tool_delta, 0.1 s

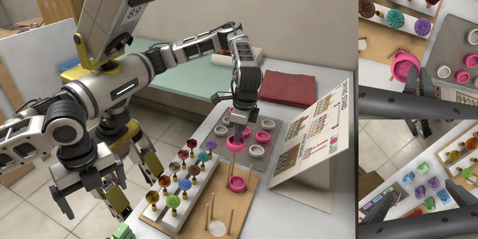R -199 442 313, 0 100 0, 80 0 60, 110. L 169 506 576, -2 100 2, 43 -1 90, 8. Base. Camera 1489, -2 60 80, 100 4 0

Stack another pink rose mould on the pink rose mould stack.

R500500500500500500500 L475472501501500506497 B500500500
